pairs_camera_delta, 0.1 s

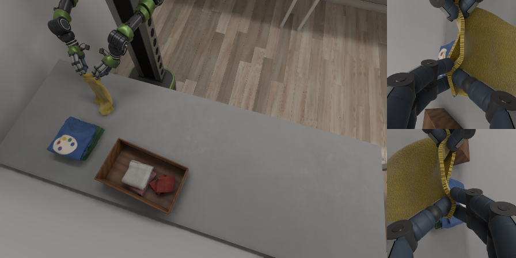R -611 -315 996, 29 96 2, -11 6 -99, 0, tips 0 -7 147, 12 6 147, -12 7 148. L -527 -290 987, -73 68 12, 11 -6 99, 0, tips 0 7 147, 12 -6 148, -12 -6 148. Base. Camera 1835, 1 -34 -94

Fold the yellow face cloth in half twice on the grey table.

R: position x=+3 y=-8 z=+11 thumb thumb_x=+0 thumb_y=+15 thumb_z=-7 index index_x=+0 index_y=-11 index_z=-5 middle middle_x=+0 middle_y=-13 middle_z=-6 | L: position x=+4 y=-9 z=+11 rotation rx=+0.0 ry=+0.1 rz=+0.0 thumb thumb_x=+0 thumb_y=-15 thumb_z=-7 index index_x=+0 index_y=+12 index_z=-5 middle middle_x=+0 middle_y=+11 middle_z=-5 | base forward=+0 left=+0 turn_left=+0.0
